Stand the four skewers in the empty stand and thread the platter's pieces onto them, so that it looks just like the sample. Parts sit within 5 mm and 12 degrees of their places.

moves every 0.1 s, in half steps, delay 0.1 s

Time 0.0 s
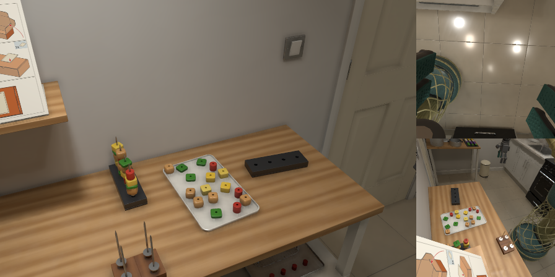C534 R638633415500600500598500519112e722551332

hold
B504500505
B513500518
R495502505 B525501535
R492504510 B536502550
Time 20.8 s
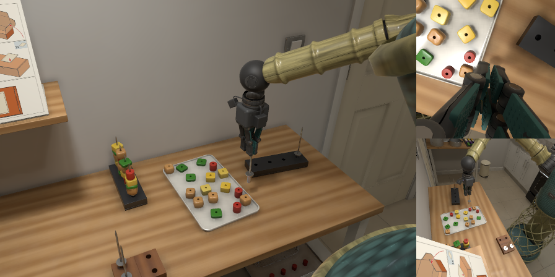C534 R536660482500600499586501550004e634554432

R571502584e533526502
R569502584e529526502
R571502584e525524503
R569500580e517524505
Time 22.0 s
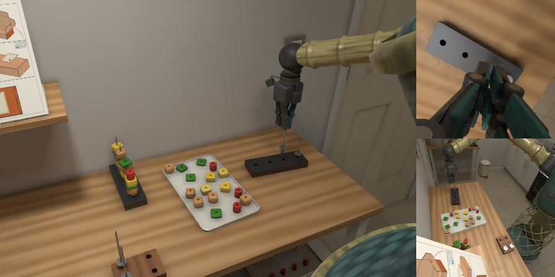C534 R565661517500600500586500550004e643565434

hold
hold
hold
R497496496
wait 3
R510510500
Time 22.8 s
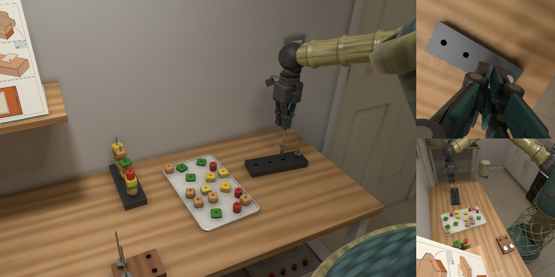C534 R565661517500600500586500550004e643564433

R518520500
R514522499
R504516499
R498508498
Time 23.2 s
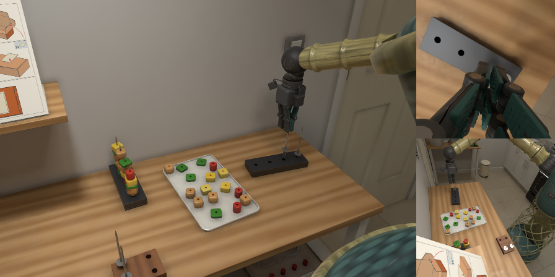C534 R568665517500600500586500550004e644566434

hold
hold
hold
R498502498
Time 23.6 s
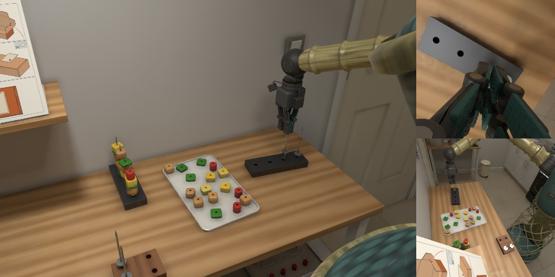C534 R568666517500600500586500550004e644566434

R498508498
R498516498
R500522500e501514504
R500520500
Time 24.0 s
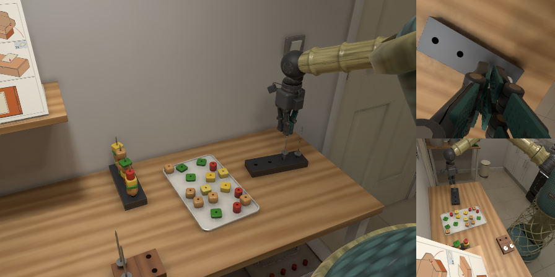C534 R567668517500600500586500550004e644568434

R500516500
R498506498
hold
hold
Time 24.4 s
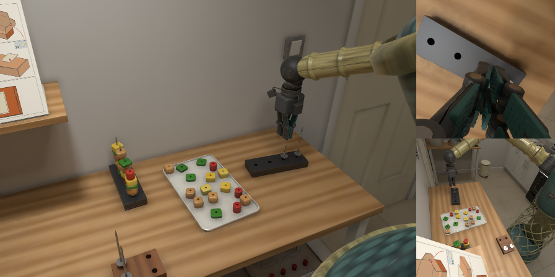C534 R568671517500600500586500550004e643569435

hold
R500498500500500500520
hold
hold
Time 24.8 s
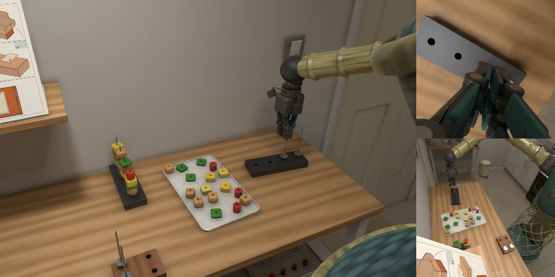C534 R568671517500600500586500550008e643569435

hold
R500496498
R500478498
R495456495
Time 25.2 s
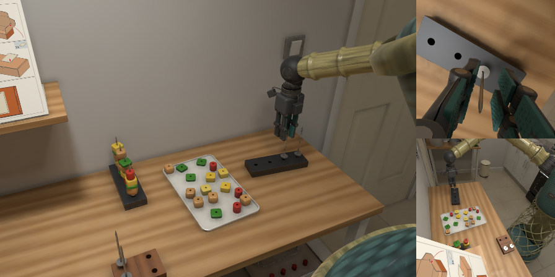C534 R568671517500600500586500550026e644568434

R480432481e506472487
R460428463e501466485
R438446443e490464490
R423476428e479468496
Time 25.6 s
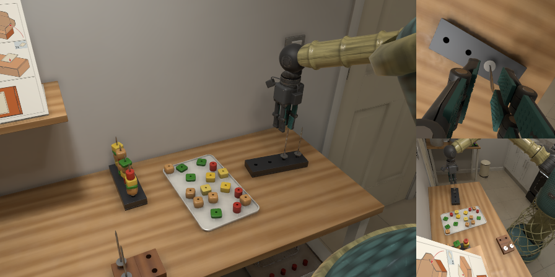C534 R562657512500600500586500550026e644561432

R418496422e471474499
R416500423e464474501
R416498423e460476502
R413498421e456476503
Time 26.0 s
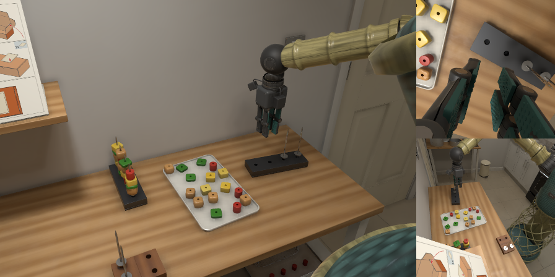C534 R545656495500600500586500550026e636555432

R413500421e452476503
R416498423e450476504
R415498421e445478503
R418500422e441478501
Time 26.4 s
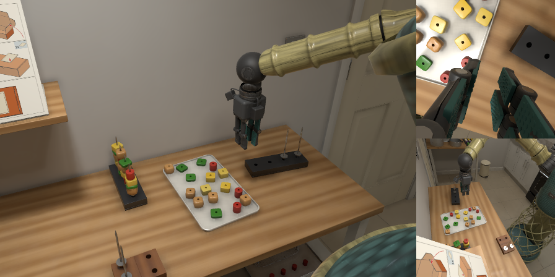C534 R526656478500600500586499550026e625549432

R416500423e437478500
R413498421e433480501
R415500421e431482499
R418500422e430482495
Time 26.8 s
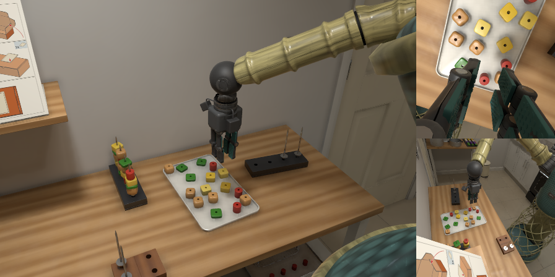C534 R508656461501600500586499550026e610544432

R418498422e425482494
R415498421e423484493
R414498423e420484489
R416500423e418488488
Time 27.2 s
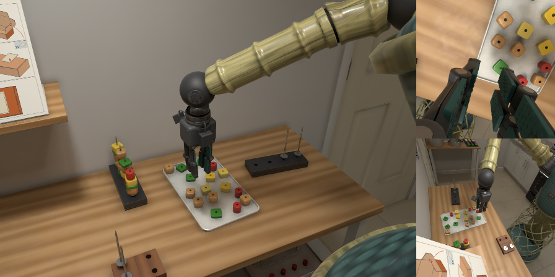C534 R490656444501600500586499550026e593541430

R416498423e418488486
R418500422e417492484
R418500422e417494480
R415500421e416496476
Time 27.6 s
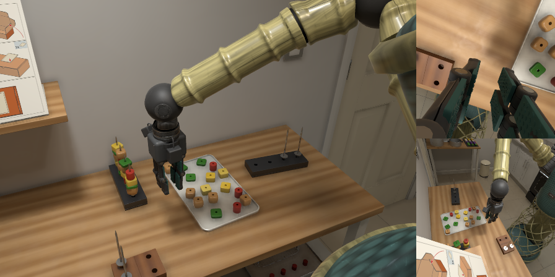C534 R472656428501600500586499550026e574538426

R416498423e415496474
R416498425e417498471
R423498429e423500472
R435500437e434504474
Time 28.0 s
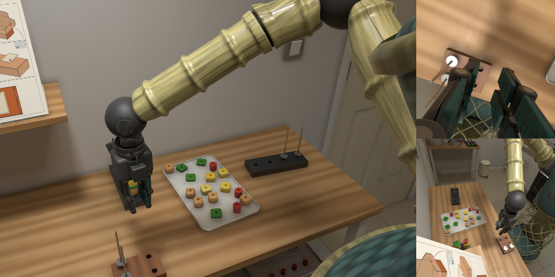C534 R454656411501600500586499550026e556538419

R453500456
R472502471
R487500488
R497498496
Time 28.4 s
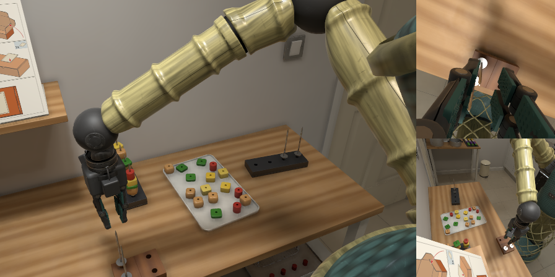C534 R445656402500600500586499550026e548538416

hold
R500500500
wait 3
R502500500
hold
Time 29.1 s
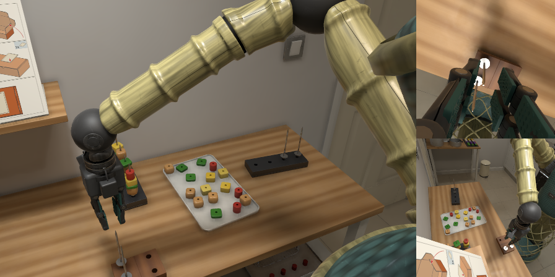C534 R445656402500600500586500550026e549538416

hold
R500500500
hold
R500512500
R500532502
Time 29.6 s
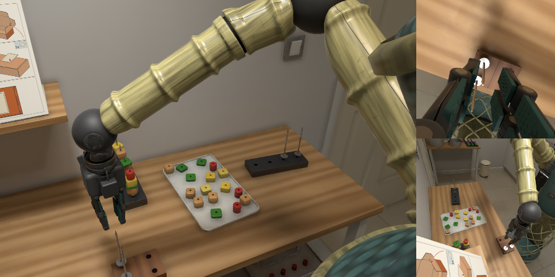C534 R445657402500600500586500550026e548538416

R500550502e484526511
R498558502e482530512
R500554500e481526508
R500538500
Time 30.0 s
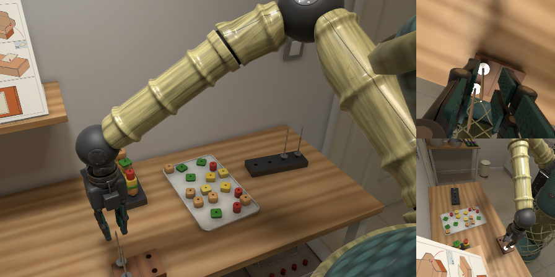C534 R445668403500600500586500550026e544544418

R500518498
hold
hold
R500500500
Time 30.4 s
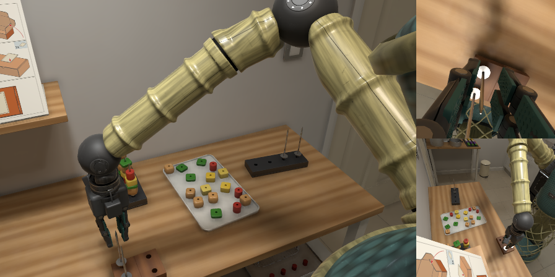C534 R445671403500600500586500550026e543545418

hold
R500500500500500500474
hold
hold
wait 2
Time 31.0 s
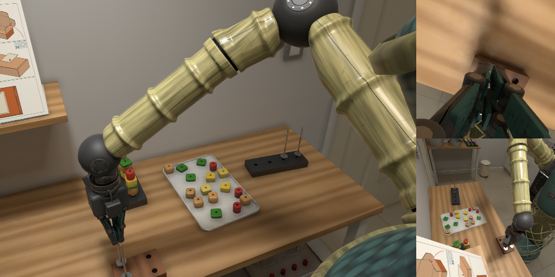C534 R445671403500600500586500550004e543545418

hold
R500488500
R500468500
R510448510e531478502
R530436529e555474510
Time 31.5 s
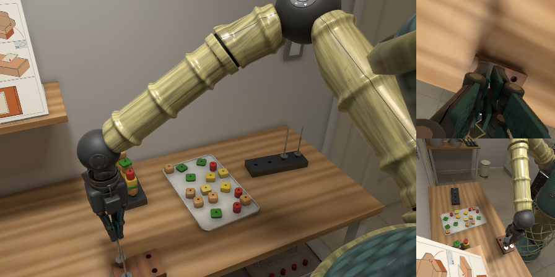C534 R446665403500600500586500550004e546542418

R551446553e573478518
R568476568e579492527
R576498577e582502533
R579504580e581504531
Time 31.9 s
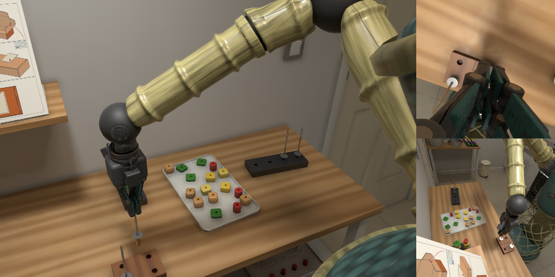C534 R459658417499600500586500550004e563539423

R579502580e581506527
R579500578e578508523
R579502578e578510521
R579502578e577512520
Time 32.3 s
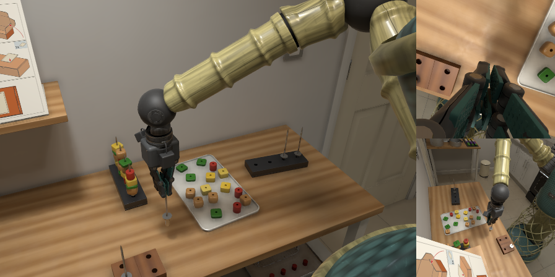C534 R476659435500600500586500550004e581541429

R579502578e574514516
R577500579e574514514
R577500579e572516512
R577502581e571518510
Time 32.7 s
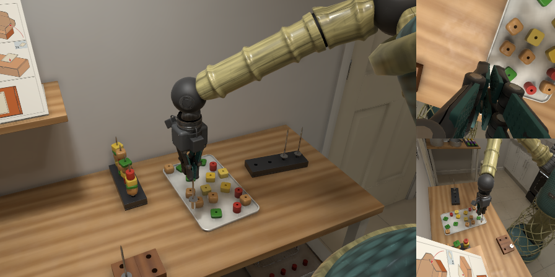C534 R493659452500600500586500550004e598545432

R579502578e567518507
R579502578e566518505
R579500578e562520504
R577502579e558522505
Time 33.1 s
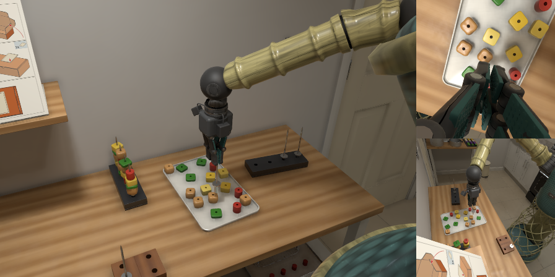C534 R510660469500600500586500550004e613549434

R577500581e556522503
R579502578e553522502
R579502578e549524501
R579500578e545524501
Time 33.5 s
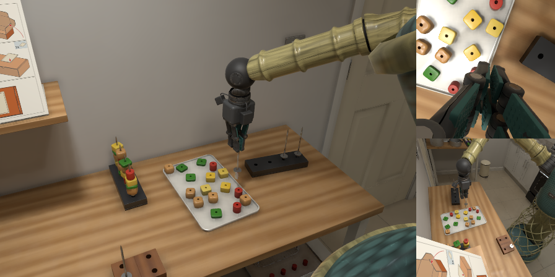C534 R527660487500600499586501550004e625554435

R576502577e539526503
R577502579e535524501
R574502575e529524502
R566500569e525522501
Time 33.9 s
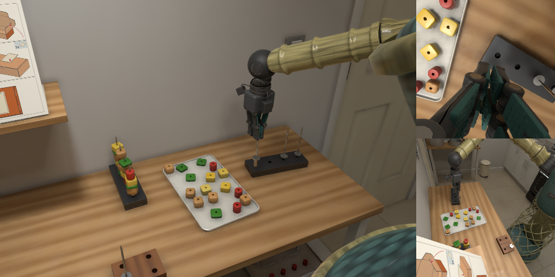C534 R544661504500600499586501550004e633560435

R553500553e517518503
R535500534
R516498517
hold
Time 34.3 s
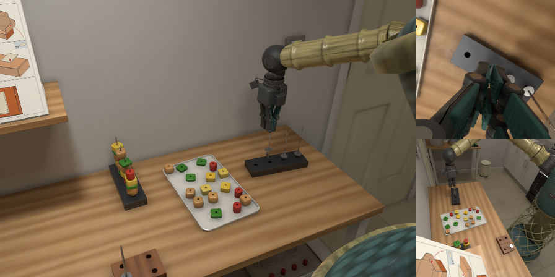C534 R552661513500600500586500550004e635563436

R500498498
hold
hold
hold
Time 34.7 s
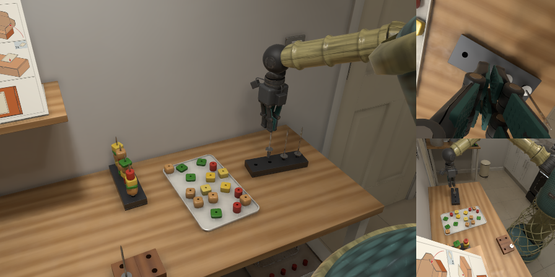C534 R553661513500600500586500550004e635563435

hold
R495496497
hold
hold
hold
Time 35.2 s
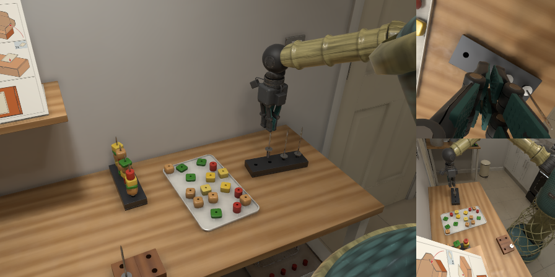C534 R552661513500600500586500550004e635563435

R508510500
R516520499
R512522500
R504516499
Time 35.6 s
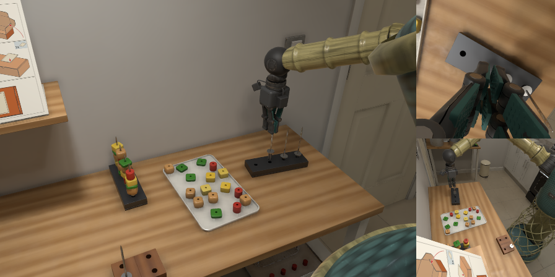C534 R554664513500600500586500550004e636564436

hold
R498500498
hold
hold
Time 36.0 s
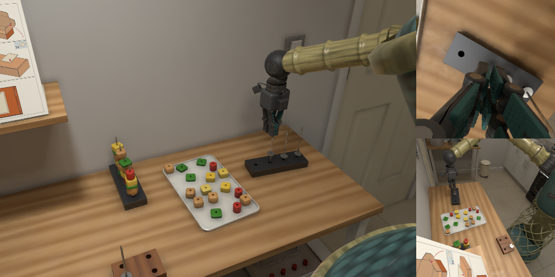C534 R554666513500600500586500550004e636564436

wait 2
R500502498
R500510498
R498518498
R498522498
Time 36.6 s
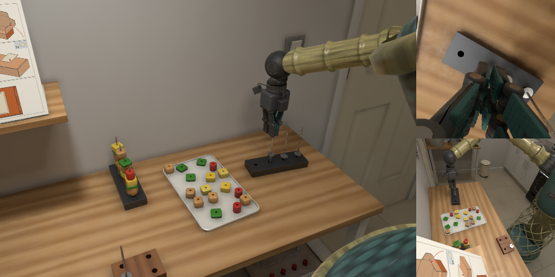C534 R554667513500600500586500550004e636565436

R500520498e501512504
R500516498e503512504
R500508500
hold
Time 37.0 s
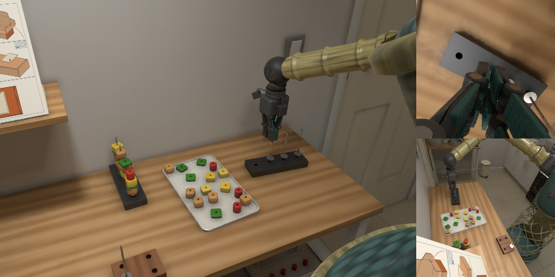C534 R554671513500600500586500550004e636567437

hold
hold
R500500498500500500520
hold
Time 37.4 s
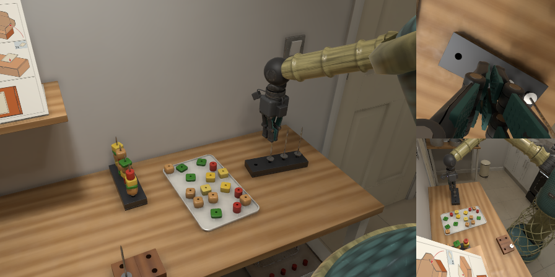C534 R554671513500600500586500550004e635567437

hold
R498498498
R498486498
R498468498
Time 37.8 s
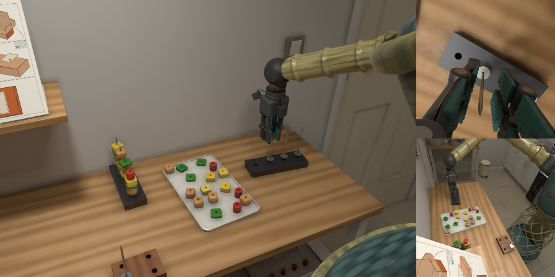C534 R554671513500600500586500550026e635567437

R492446489
R479430474e507468484
R460434453e501466485
R442462432e490468490
